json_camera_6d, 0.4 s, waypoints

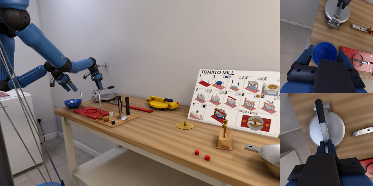R -320 -39 1588, 25 89 38, 67 13 -73, 14. L -499 -25 1436, 46 69 56, 77 2 -64, 84. Base. Camera 403, -5 -97 -22
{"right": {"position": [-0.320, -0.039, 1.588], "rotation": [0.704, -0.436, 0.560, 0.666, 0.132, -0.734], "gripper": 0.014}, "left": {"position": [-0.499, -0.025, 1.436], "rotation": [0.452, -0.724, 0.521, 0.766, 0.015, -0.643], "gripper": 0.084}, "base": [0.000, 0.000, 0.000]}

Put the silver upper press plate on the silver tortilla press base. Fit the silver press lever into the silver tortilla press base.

{"right": {"position": [-0.319, -0.027, 1.589], "rotation": [0.704, -0.436, 0.560, 0.666, 0.132, -0.734], "gripper": 0.000}, "left": {"position": [-0.499, -0.025, 1.436], "rotation": [0.452, -0.724, 0.521, 0.766, 0.015, -0.643], "gripper": 0.084}, "base": [0.000, 0.000, 0.000]}
